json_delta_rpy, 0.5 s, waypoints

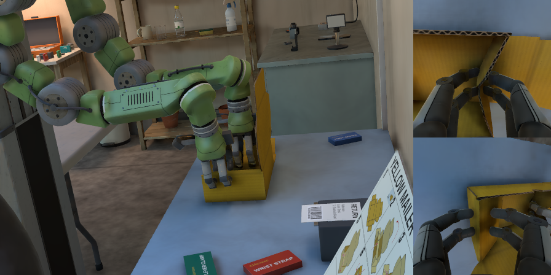R 479 -105 59, 8 34 -94, -3 94 33, 26, tips 18 -20 131, 18 22 130, -18 20 130, -18 -20 131. L 507 95 21, 2 0 -100, 0 100 0, 0, tips 18 3 142, 18 -11 144, -18 -6 141, -18 8 142. Base. Camera 766 -1411 594, -22 93 -30, 97 19 -13

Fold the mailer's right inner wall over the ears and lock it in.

{"right": {"position": {"x": -6.3, "y": -0.8, "z": -36.7}, "rotation": {"roll": -14.4, "pitch": -3.1, "yaw": -1.3}, "grip": 0.09, "thumb": {"thumb_x": 0.0, "thumb_y": 1.1, "thumb_z": -0.9}, "index": {"index_x": 0.0, "index_y": -3.0, "index_z": 1.5}, "middle": {"middle_x": 0.0, "middle_y": -0.1, "middle_z": 0.1}, "ring": {"ring_x": 0.0, "ring_y": 0.8, "ring_z": -0.1}}, "left": {"position": {"x": -4.0, "y": 0.2, "z": -18.6}, "rotation": {"roll": -0.1, "pitch": 1.4, "yaw": -0.5}, "thumb": {"thumb_x": 0.7, "thumb_y": -11.7, "thumb_z": -5.3}, "index": {"index_x": 0.0, "index_y": 14.8, "index_z": -5.6}, "middle": {"middle_x": 0.0, "middle_y": 16.8, "middle_z": -7.5}, "ring": {"ring_x": 0.0, "ring_y": -17.1, "ring_z": -7.1}}, "base": {"forward": 0.0, "left": -0.1, "turn_left": 0.0}}
